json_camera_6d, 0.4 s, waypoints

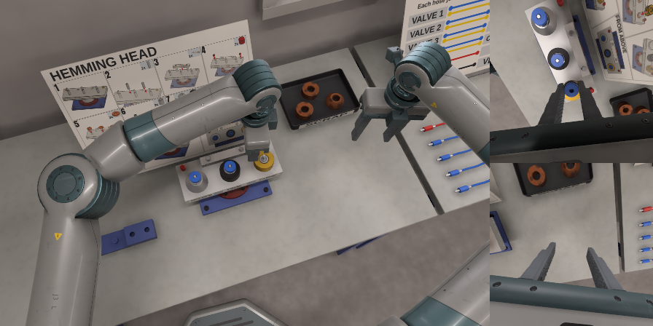R 304 -67 866, -2 38 93, 100 4 0, 66. L 18 -31 855, -1 39 92, -9 -92 38, 28. Base. Camera 959, 0 -38 -93
{"right": {"position": [0.304, -0.067, 0.866], "rotation": [0.035, -0.926, 0.376, 0.999, 0.038, 0.002], "gripper": 0.066}, "left": {"position": [0.018, -0.031, 0.855], "rotation": [-0.996, 0.083, -0.045, -0.094, -0.918, 0.385], "gripper": 0.028}, "base": [0.000, 0.000, 0.000]}

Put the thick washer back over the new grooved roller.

{"right": {"position": [0.315, -0.069, 0.867], "rotation": [0.036, -0.927, 0.374, 0.999, 0.036, -0.007], "gripper": 0.066}, "left": {"position": [0.047, -0.025, 0.869], "rotation": [-0.996, 0.079, -0.034, -0.086, -0.921, 0.379], "gripper": 0.022}, "base": [0.000, 0.000, 0.000]}
